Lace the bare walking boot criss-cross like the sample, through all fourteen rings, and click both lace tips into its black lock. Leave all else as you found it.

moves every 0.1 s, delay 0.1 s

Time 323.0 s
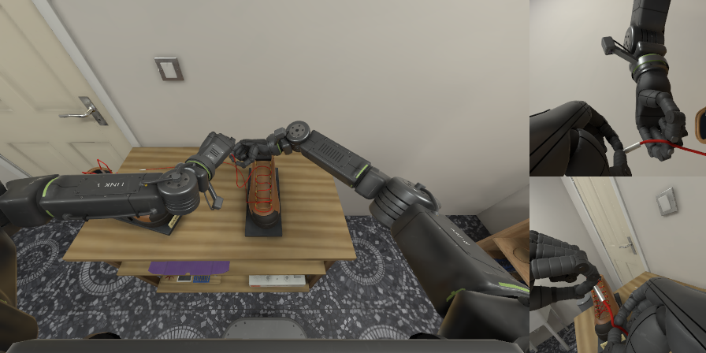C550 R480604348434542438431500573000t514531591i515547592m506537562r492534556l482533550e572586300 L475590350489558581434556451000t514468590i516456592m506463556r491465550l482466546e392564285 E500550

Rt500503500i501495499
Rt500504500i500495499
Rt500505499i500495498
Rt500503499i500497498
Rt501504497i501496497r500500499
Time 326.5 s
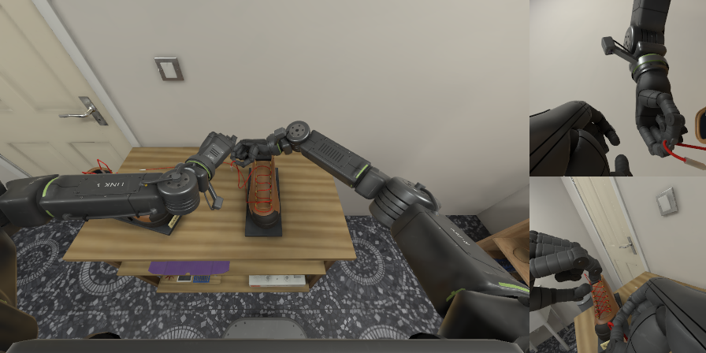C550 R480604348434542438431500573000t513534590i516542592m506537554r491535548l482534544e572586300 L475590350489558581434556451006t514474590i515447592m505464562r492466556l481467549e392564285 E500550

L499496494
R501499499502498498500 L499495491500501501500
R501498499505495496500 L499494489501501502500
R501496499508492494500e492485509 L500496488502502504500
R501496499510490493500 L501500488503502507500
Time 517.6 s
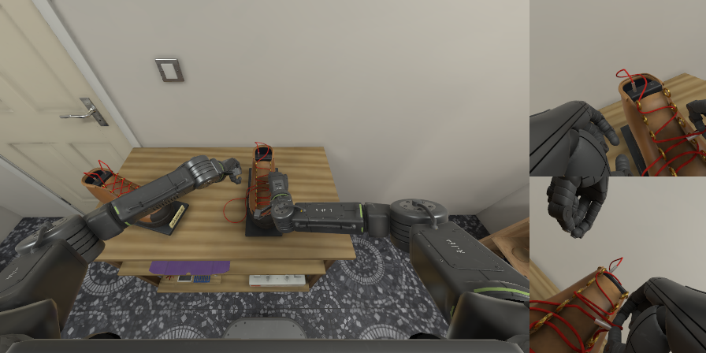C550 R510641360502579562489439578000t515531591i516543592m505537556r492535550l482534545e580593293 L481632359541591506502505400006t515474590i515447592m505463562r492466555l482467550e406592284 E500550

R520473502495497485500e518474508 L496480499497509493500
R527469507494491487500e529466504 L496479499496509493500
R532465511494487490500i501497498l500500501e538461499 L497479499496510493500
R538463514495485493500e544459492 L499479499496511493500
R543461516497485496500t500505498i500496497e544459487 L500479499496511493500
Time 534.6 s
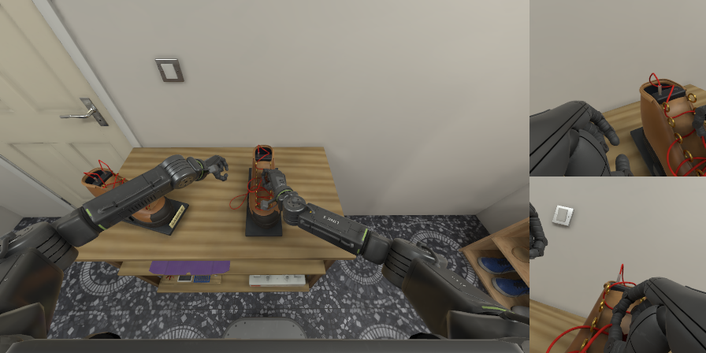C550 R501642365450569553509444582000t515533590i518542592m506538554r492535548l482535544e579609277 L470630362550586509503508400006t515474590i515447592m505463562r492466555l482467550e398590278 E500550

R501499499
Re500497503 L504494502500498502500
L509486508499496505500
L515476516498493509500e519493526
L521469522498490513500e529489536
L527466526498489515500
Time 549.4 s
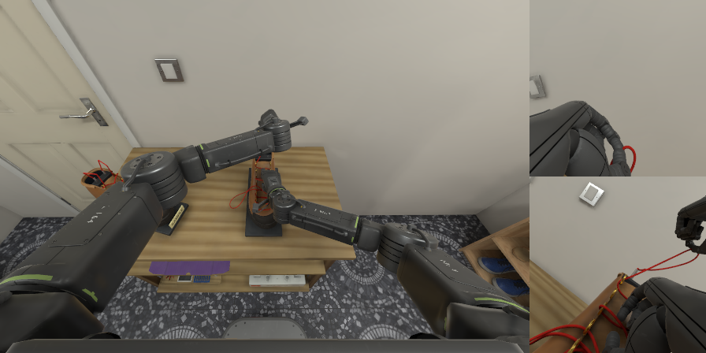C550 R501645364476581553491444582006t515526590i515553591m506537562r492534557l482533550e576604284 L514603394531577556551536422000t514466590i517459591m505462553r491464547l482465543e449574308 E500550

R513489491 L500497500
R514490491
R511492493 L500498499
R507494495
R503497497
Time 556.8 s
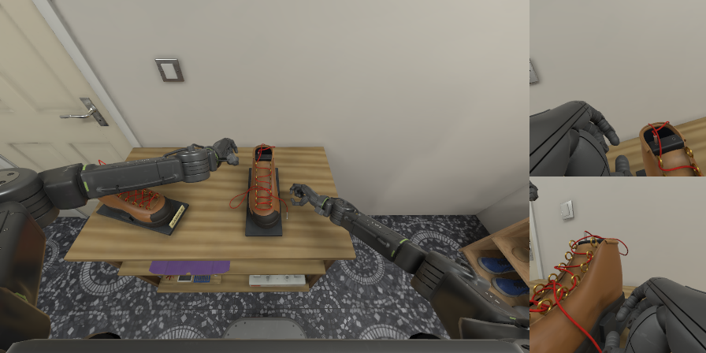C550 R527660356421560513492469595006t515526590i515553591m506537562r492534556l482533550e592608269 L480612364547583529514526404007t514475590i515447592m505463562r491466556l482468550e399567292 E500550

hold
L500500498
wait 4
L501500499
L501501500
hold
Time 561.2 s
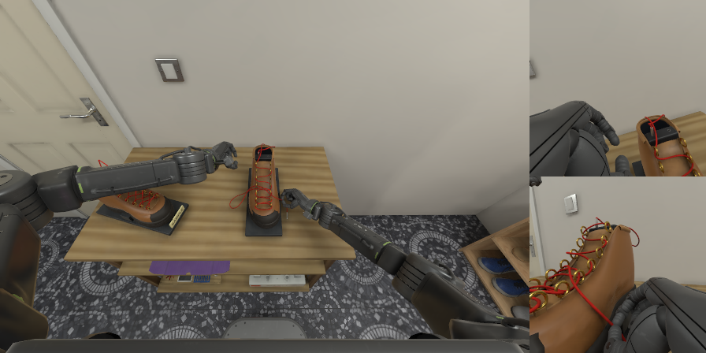C550 R519666356421560513492469595000t515533591i517544592m506537556r492533551l482533545e584612270 L480614362548584526512523403007t514475590i515447592m505463562r491466556l482468550e397567290 E500550

R502496498m500500499
R505493498
R508487498500502497500r500501499
R510482499500504495500
R510476498501506491500
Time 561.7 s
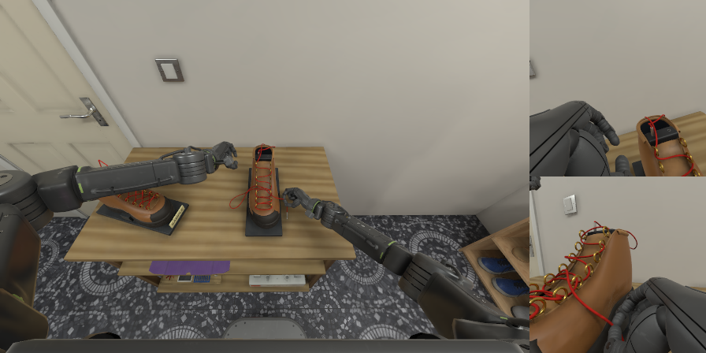C550 R521663355422562514493470595000t515533591i517544592m506537554r492535549l482534544e587611269 L480614362548584526512523403007t514475590i515447592m505463562r491466556l482468550e397567290 E500550

R511473498502508488500
R511470498502510485500r499501500
R511468499502511483500
R511467500502512483500e522461520
R511467503502511483500
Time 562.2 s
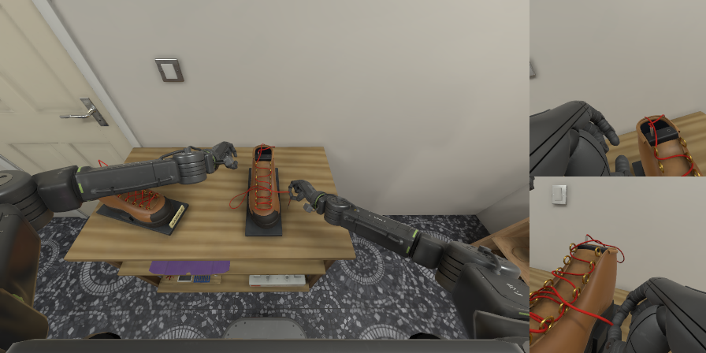C550 R526651356440576526500468595000t515533591i517544592m506537554r491536548l482534544e600600271 L480614362548584526512523403007t514475590i515447592m505463562r491466556l482468550e397567290 E500550

R511466507502511484500
R511465510501510484500
R511464511501510485500
R512464513502509485500
R515462514504508486500
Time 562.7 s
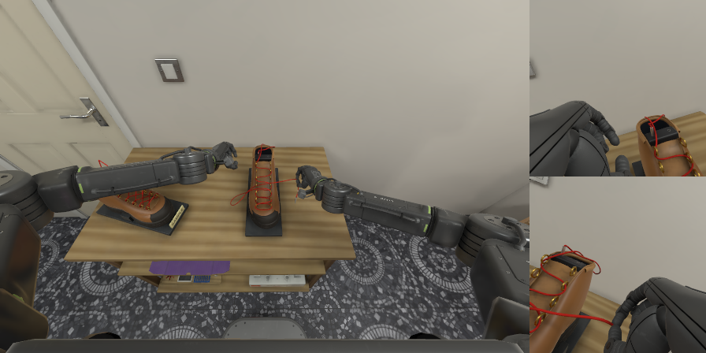C550 R532636360465587535508465593000t515533591i517544592m506537554r491536548l482534544e605586279 L480614362548584526512523403007t514475590i515447592m505463562r491467556l482468550e397567290 E500550

R519461516505506487500e503478511
R524459517507504487500e506477507
R529458518508503488500e509476503
R534458518509502489500
R538459517508502490500
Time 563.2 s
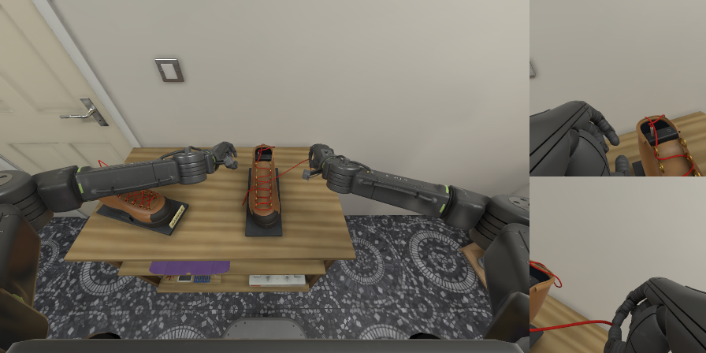C550 R543618368486588546507455589000t515533591i517544592m506537554r491536548l482534544e607576282 L480614362548584526512523403007t514475590i515447592m505463562r491466556l482468550e397567290 E500550

R542460515507501490500
R545461514505501491500
R548463513505500492500
R549463512504500493500e516476486
R550463512504500493500
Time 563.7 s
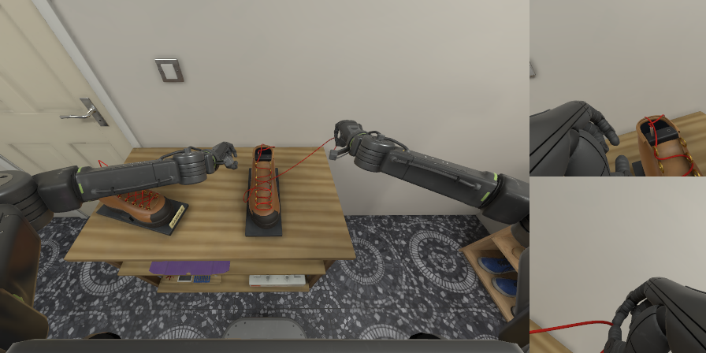C550 R563601375499584553501447584000t515533591i517544592m506537554r491536548l482534544e614567277 L480614362548584526512523403007t514475590i515447592m505463562r491466556l482468550e397567290 E500550

R550464512504501493500
R551467512505501493500
R551471511505500493500
R551478510505500494500
R550484509505500495500
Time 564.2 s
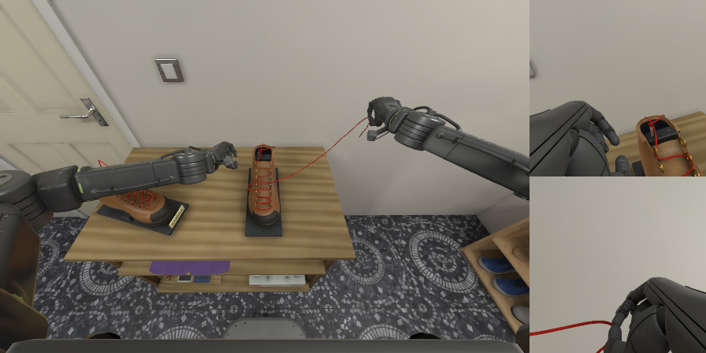C550 R586586381508581559495442581000t515533591i517544592m506537554r491536548l482534544e620558270 L480614362548584526512523403007t514475590i515447592m505463562r491466556l482468550e397567290 E500550

R546491508505500496500
R540496507505500498500
R529499504504500499500
R518501502
R508500500
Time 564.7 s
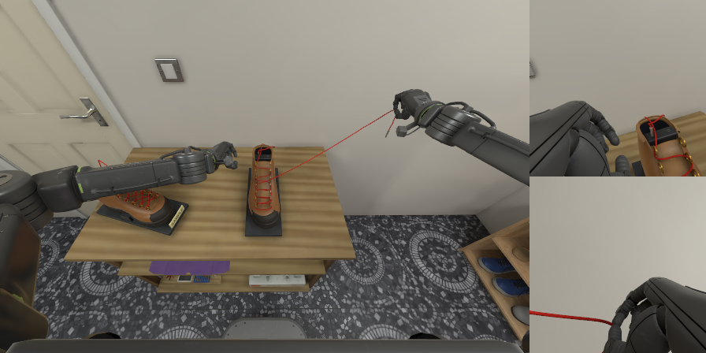C550 R605584384511576564492437577000t515533591i517544592m506537554r491536548l482534544e622558266 L479614362548584526512523403007t514475590i515447592m505463562r491466556l482468550e397567290 E500550

R503499500501500499500
hold
hold
hold
hold
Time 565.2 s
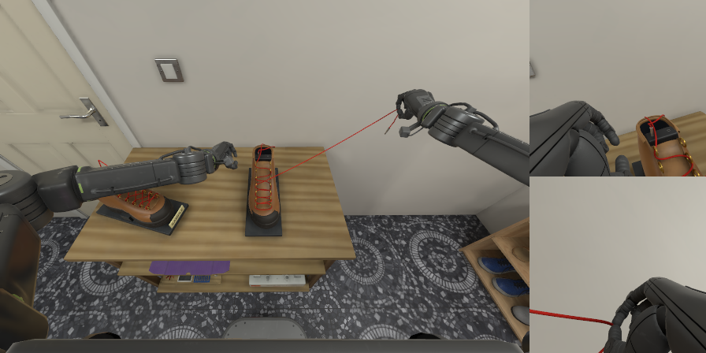C550 R606584385512575565491436576000t515533591i517544592m506537554r491536548l482534544e622558266 L480614362548584526512523403007t514475590i515447592m505463562r491466556l482468550e397567290 E500550

hold
R498499498
hold
R498499498
hold
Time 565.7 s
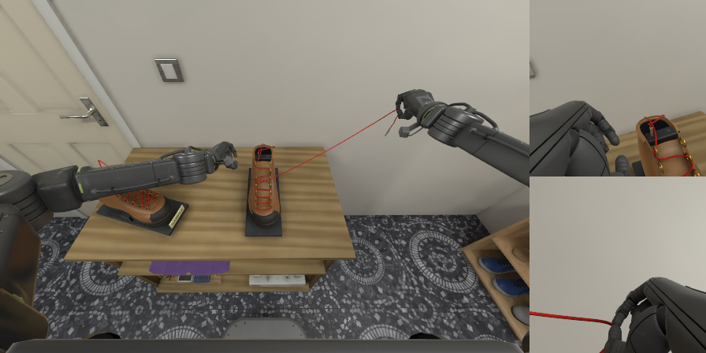C550 R606584385511575565492436576000t515533591i517544592m506537554r491536548l482534544e622558266 L479614362548584526512523403007t514475590i515447592m505463562r491466556l482468550e397567290 E500550

hold
R499499499
hold
hold
hold
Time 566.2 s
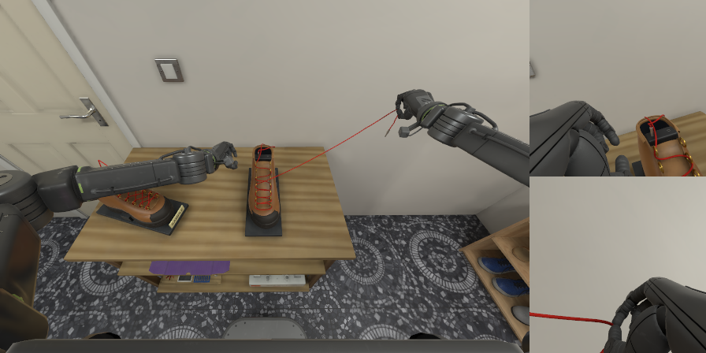C550 R606584385511575565492436576000t515533591i517544592m506537554r491536548l482534544e622558266 L479614362548584526512523403007t514475590i515447592m505463562r491466556l482468550e397567290 E500550

R489502497499500501500e499497502 L501497496502501503500
R479505494498500502500 L504495494505502507500e504495505
R469507493498500503500 L506493491508503512500
R463509491497500504500 L508491490511503516500
R456511490497499504500 L509491488512504518500
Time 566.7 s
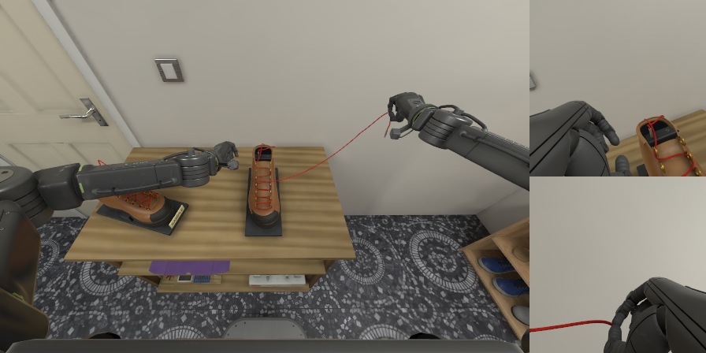C550 R598586383509577563493437578000t515533591i517544592m506537554r491536548l482534544e622558267 L481612360541586531507530405007t514475590i515447592m505463562r491466556l482468550e398566291 E500550

R451512489496499504500 L510490488512504518500
R448514489496500504500 L510490488512504518500
R446513489496500505500 L510490488512504518500
R447513488496500505500e487508518 L510490488513504519500e514494512
R448512487496500505500e486507519 L510491487513504519500
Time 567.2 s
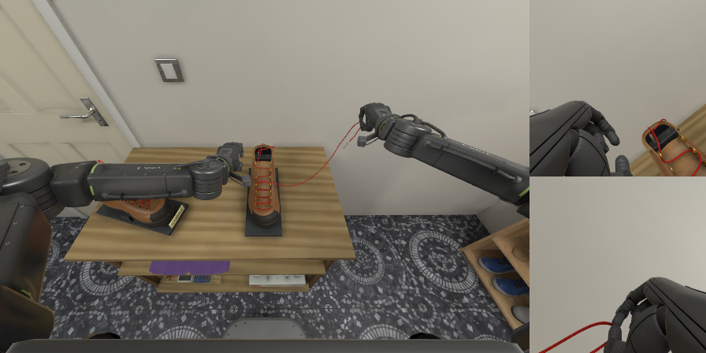C550 R576592379504581559497442581000t515533591i517544592m506537554r491536548l482534544e619562272 L485608356518587546490548413007t514475590i515447592m505463562r491466556l482468550e402565295 E500550

R450511486496499505500e486508518 L510491487512504519500
R452508485496499504500e486509517 L510491487512504519500
R456503483496499504500e487505516 L510491487512504519500
R459500481496500504500 L512492487512505518500e510528500
R462497480497500504500 L511492487513505518500e505568482
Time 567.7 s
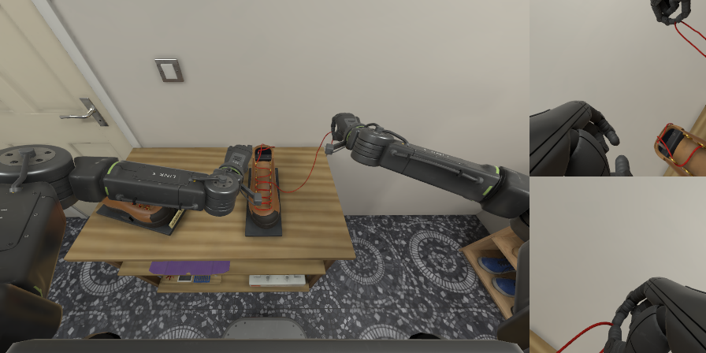C550 R555596373498584553501447585000t515533591i517544592m506537554r491536548l482534544e613565279 L489604351497578562469558425007t514475590i515447592m505463562r491466556l482468550e409562300 E500550

R463494479497500504500 L508492488513504518500e507583472
R464492478497500504500 L504492488513503519500e509570472
R466492477496500504500 L505493489513503519500e511547480
R466492477496500504500 L508494489513505518500e510529487
R467492477497499504500 L511495490513507517500e507520490
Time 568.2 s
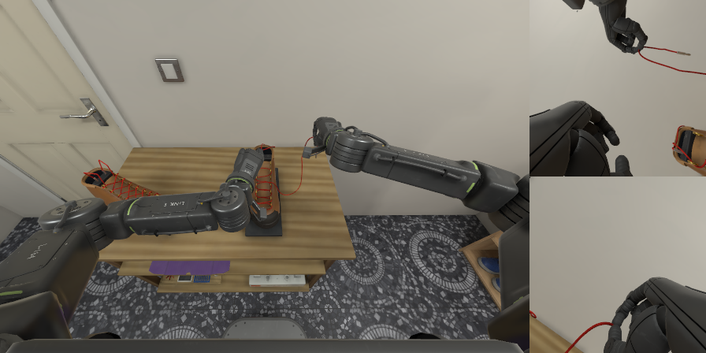C550 R539594364492587549505451587000t515533591i517544592m506537554r491536548l482534544e609566285 L493600346481562576447559439007t514475590i515447592m505463562r491466556l482468550e412589292 E500550

R466493477497499503500 L512497490512509516500e504517489
R466493477497500503500 L513499491511511516500e502517487
R468493479497500503500 L513500491511513515500e499516486
R471493480497500503500e483495515 L513500492510514515500e496509489
R475494483497499503500e486479515 L513501493510514514500e494500496
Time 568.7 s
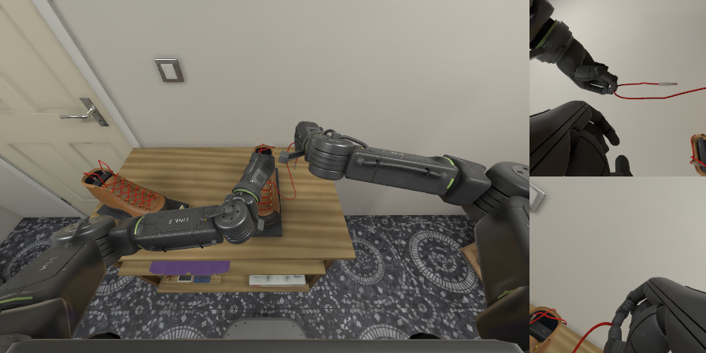C550 R524591355487588545507455589000t515533591i517544592m506537554r491536548l482534544e602566291 L498598343481542589425553459007t514475590i515447592m505463562r491466556l482468550e414597287 E500550

R480494486e489466514 L514501493510515514500
R486496490499500502500e491468511 L514501493510515514500
R492497494e493477507 L514501493510515515500
R496498496e497488503 L513501494510514515500
L514501494509515515500
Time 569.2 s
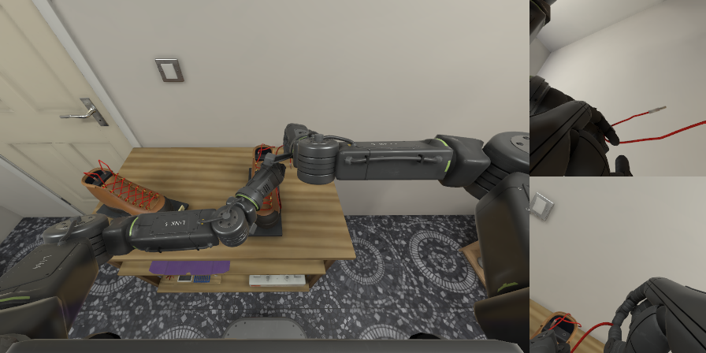C550 R516589350484589543508457590000t515533591i517544592m506537554r491536548l482534544e597556297 L505598340495524597409538486007t514475590i515447592m505463562r491466556l482468550e411595287 E500550

L514500494509515515500
L513501493509515514500
L513500494510514514500
L513500494510514514500
L513500497509513513500
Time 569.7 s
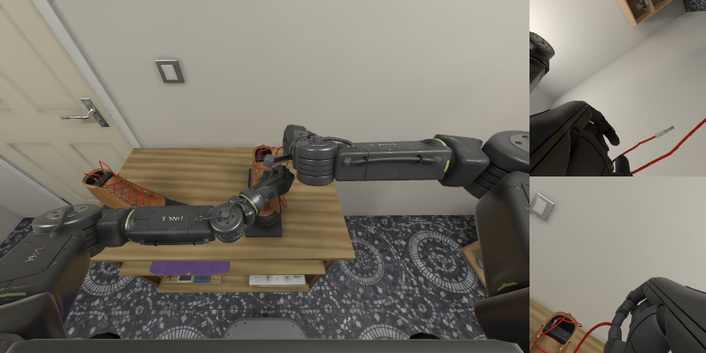C550 R516590350484589543508458590000t515533591i517544592m506537554r491536548l482534544e596555297 L512599338513510599402516511007t514475590i515447592m505463562r491466556l482468550e409590289 E500550

L512500502507512512500
L510500507505509509500
L508500511503506506500
L506500510
L504499509
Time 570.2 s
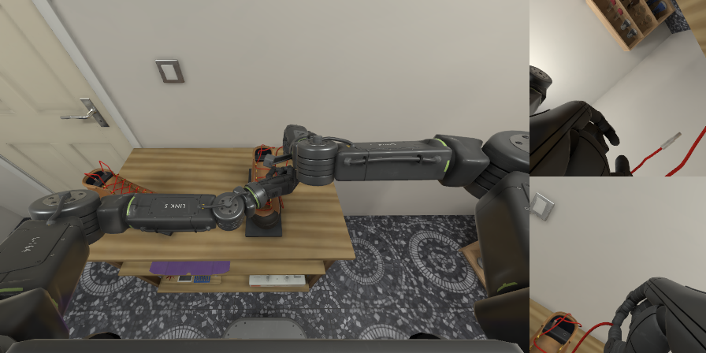C550 R516590350484589543508458590000t515533591i517544592m506537554r491536548l482534544e596555297 L517600340526503596404500526007t514475590i515447592m505463562r491466556l482468550e410584294 E500550

hold
hold
L500500499
hold
hold
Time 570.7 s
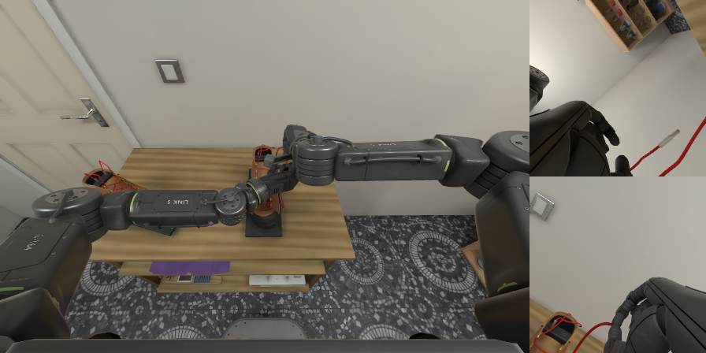C550 R516590350484589543508458590000t515533591i517544592m506537554r491536548l482534544e596555297 L518600342527503596404500527007t514475590i515447592m505463562r491466556l482468550e411583295 E500550

hold
hold
hold
hold
R500500499
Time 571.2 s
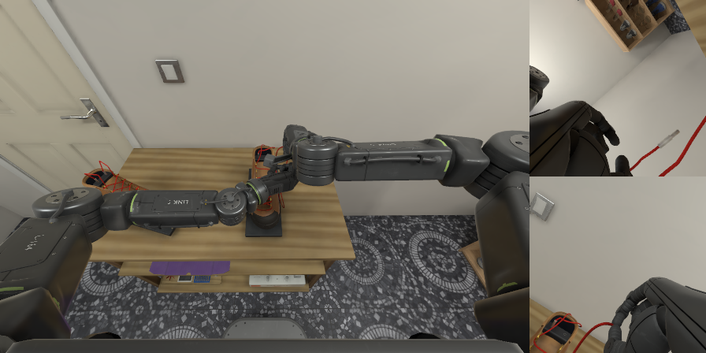C550 R516590350484589543508458590000t515533591i517544592m506537554r491536548l482534544e596555297 L518600342527503596404500527007t514475590i515447592m505463562r491466556l482468550e411583294 E500550

hold
hold
hold
R500499498
hold
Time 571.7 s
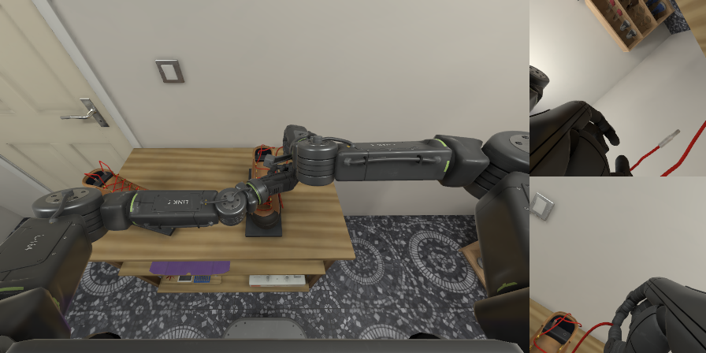C550 R516590350484589543508458590000t515533591i517544592m506537554r491536548l482534544e596556297 L518600342527503596404500527007t514475590i515447592m505463562r491466556l482468550e411583294 E500550

hold
R500499499495499500500e499489501 L500500501503500496500
R500499499490498500500e499481501 L500501503507500492500
R500499500484497500500e499472500 L500502506510500488500
R500499500480497500500e497471500 L500503508511500487500
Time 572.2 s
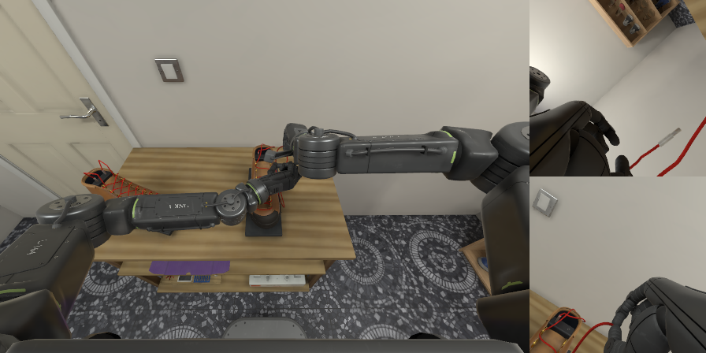C550 R516590349484592536506465593000t515533591i517544592m506537554r491536548l482534544e596552297 L518599343527497596404504527007t514475590i515447592m505463562r491466556l482468550e411587293 E500550

R500499499479497500500 L500504509510500488500
R500498499480497500500 L500503508508500491500
R500498499484497500500 L501501506505501495500
R500499499489498500500 L501499504
R500499499494498500500 L501499502501500499500
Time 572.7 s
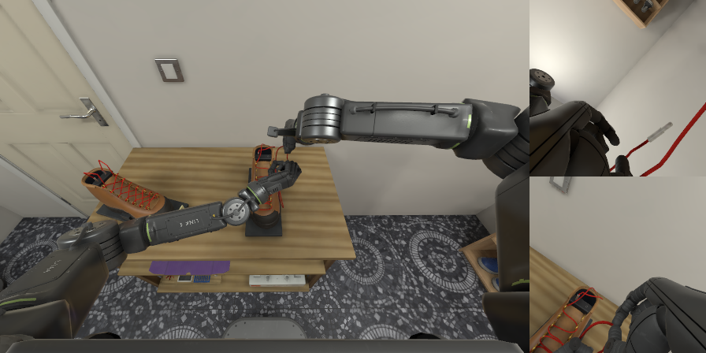C550 R516590349482598508502493600000t515533591i517544592m506537554r491536548l482534544e596543297 L518600347526482595405515529007t514475590i515447592m505463562r491467556l482468550e415599285 E500550

hold
hold
hold
hold
hold
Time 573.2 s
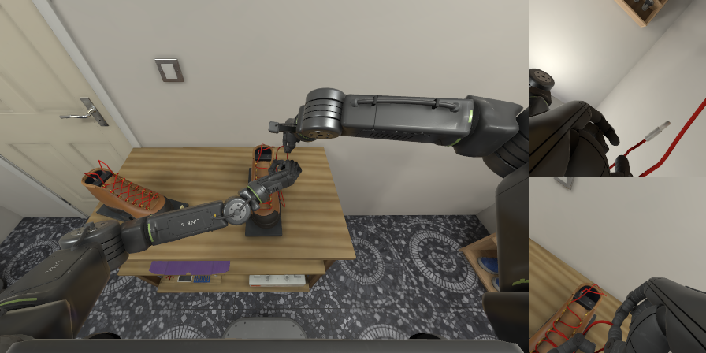C550 R516589349482598504501496600000t515533591i517544592m506537554r491536548l482534544e596543297 L518600348526482595405516528007t514475590i515447592m505463562r491466556l482468550e416600285 E500550

hold
hold
hold
hold
hold
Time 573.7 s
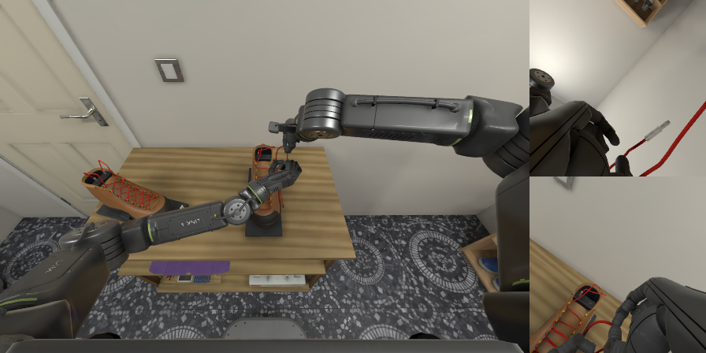C550 R516590349482598504501496600000t515533591i517544592m506537554r491536548l482534544e596543297 L518600348526482595405516528007t514475590i515447592m505463562r491466556l482468550e416600285 E500550

hold
hold
hold
L500499500
L501499502
L501498504
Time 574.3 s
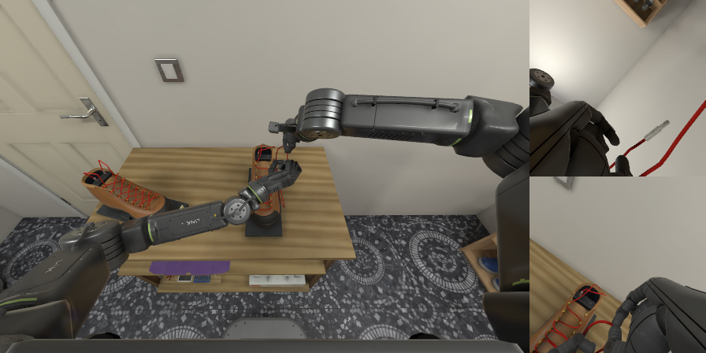C550 R516590349482598504501496600000t515533591i517544592m506537554r491536548l482534544e596543297 L518600348526482595405516528007t514475590i515447592m505463562r491467556l482468550e416600285 E500550

L502498505
L501498504
L501499502
L500499501
hold
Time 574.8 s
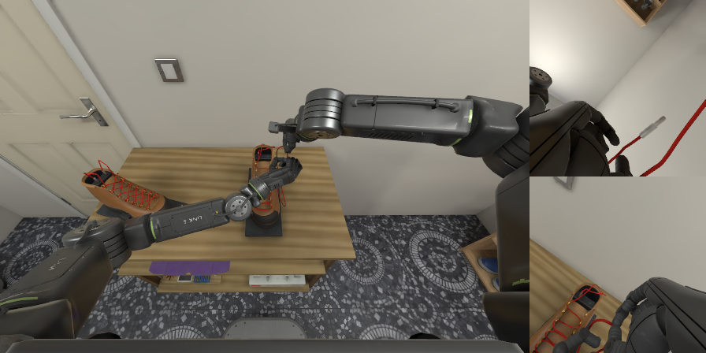C550 R516590349482598504501496600000t515533591i517544592m506537554r491536548l482534544e595543297 L519599350526482595405516528007t514475590i515447592m505463562r491466556l482468550e417599286 E500550

hold
hold
hold
hold
hold
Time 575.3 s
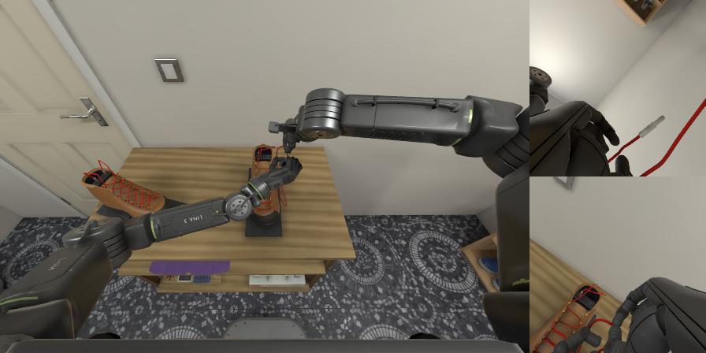C550 R516590349482598504501496600000t515533591i517544592m506537554r491536548l482534544e596543297 L519599350526482595405516528007t514475590i515447592m505463562r491467556l482468550e417599287 E500550

hold
hold
hold
Lt500496500i500505500
hold
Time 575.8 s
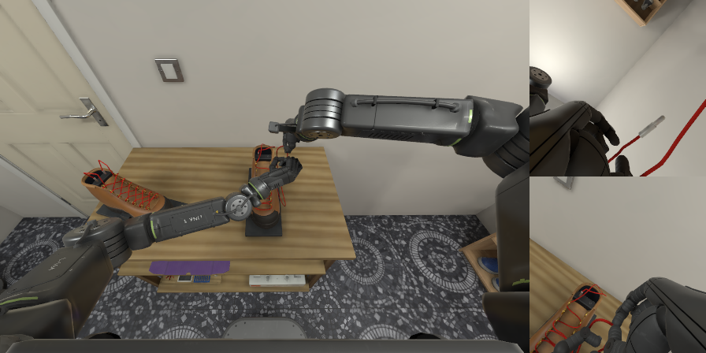C550 R516590349482598504501496600000t515533591i517544592m506537554r491536548l482534544e596543297 L519599350526482595405516528006t514474590i515447592m505463562r491466556l482468550e417599287 E500550

Li501505500
Lt500497500i501505500
Li501505499
Lt500497500i500505499
Lt500497500i500505499
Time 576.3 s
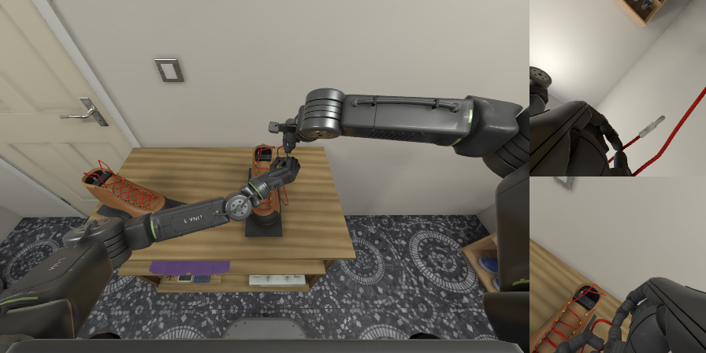C550 R516590349482598504501496600000t515533591i517544592m506537554r491536548l482534544e596543297 L519599350526482595405516528000t514469590i516455592m505463562r491466556l482468550e417599287 E500550

Lt500496500
Lt500496500i501505499
Lt500495499
Lt501498498i501503498
Lt501494496i501506495m500500498r500500498l500500498
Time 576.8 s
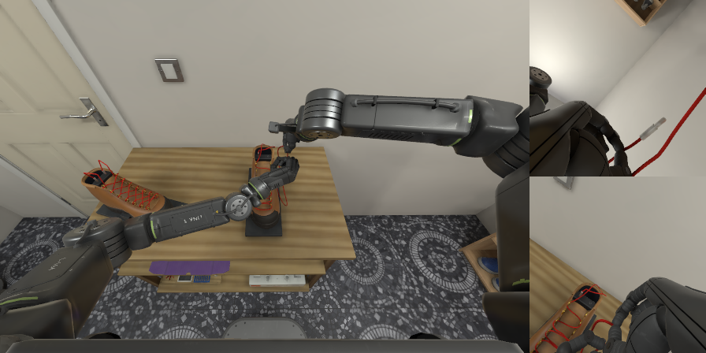C550 R516590349482598504501496600000t515533591i517544592m506537554r491536548l482534544e596543297 L519599350526482595405516528000t514468592i516457593m505463562r491466556l482468550e417599287 E500550

Lm500500497
Lr500500497l501500498
Lm500500497l501500498
Lr500500498
Lm500500497r500500498l500500498
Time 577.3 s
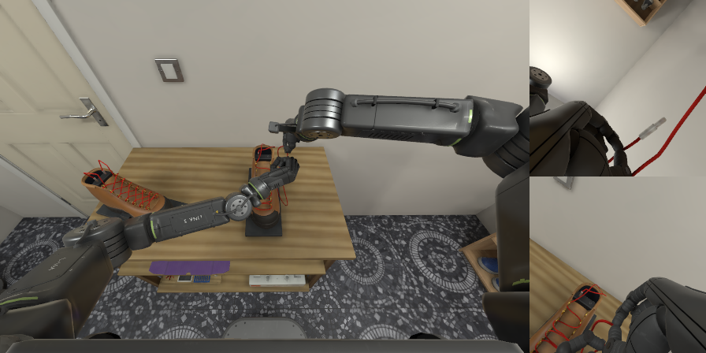C550 R516590349482598504501496600000t515533591i517544592m506537554r491536548l482534544e596543297 L519599350526482595405516528000t515468591i516457592m506463558r492467553l483467547e417599287 E500550

Lr500500498l500500498
Rt500505497i500495497 Lm500500497r500500498
Rt500500498i500501498m500500503r500500501l500500502 Lr500499498l500499499
Rt500495499i499507499m500499506r501498505l500499503 Lm500499498l500499499
Rt500493500i499509500m500498505r500499504l500499505
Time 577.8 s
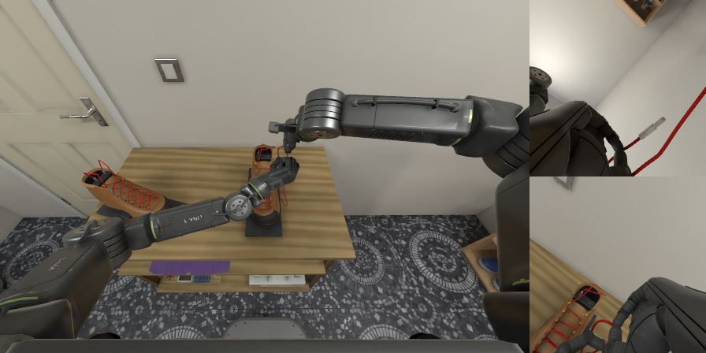C550 R516590349482598504501496600000t515533590i516545591m506537556r491536549l482534545e596543297 L519599350526482595405516528000t515468591i516457592m506463555r492466550l482467545e417599287 E500550

Rt500493500i499508500m499500505 Lr500499499l500499499
Rt500496500i499504500r500500502l501500503
Rt500499500i500501500 Lr500499499
Rr500500502 Lr500499499
Ri500499500
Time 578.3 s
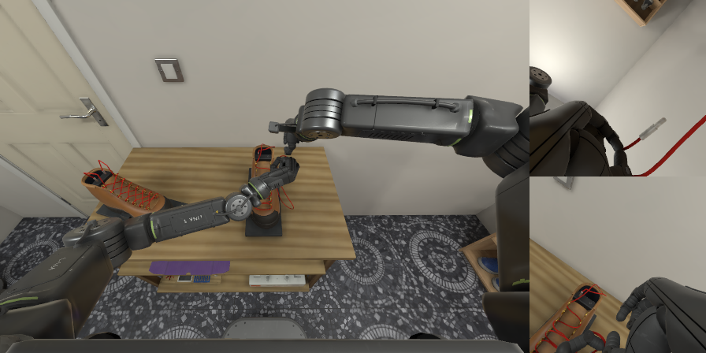C550 R516590349482598504501496600006t515526590i515554591m505536562r492534554l482533550e596543297 L519599350526482595405516528000t515468591i516457592m506462554r492465549l482466544e417599287 E500550

Rr500500501
Rr500499501
hold
R501498499
R505496500
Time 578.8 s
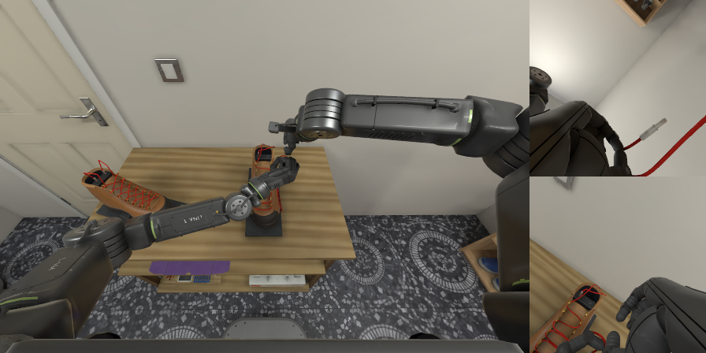C550 R516590349482598504501496600006t515526590i515553592m505536562r492534556l482533550e596543297 L519599350526482595405516528000t515468591i516457592m506462554r492465548l482466544e417599287 E500550

R509494500501500499500
R513494500501499499500
R515495499503496497500e512495491 L500499498498500500500
R515497498505493495500 L500499498494499501500
R514499496508490493500 L500498499488498502500
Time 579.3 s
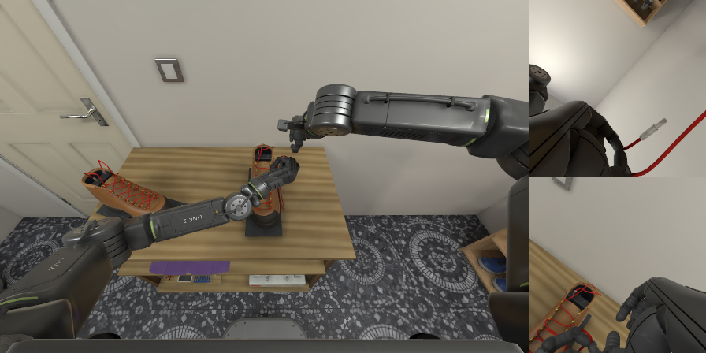C550 R521588349484599506498494600006t515526590i515553592m505536562r492534556l482533550e599542295 L519599350526483595405516528000t515468591i516457592m506462554r492465548l482466544e417599286 E500550

R512502494510487492500 L500498499484498503500
R511505493512485491500 L501498499480498503500
R511506492512484490500 L501499499479497504500
R511506492512484489500 L501499499478497504500
R512506492512485489500 L500500499477497505500
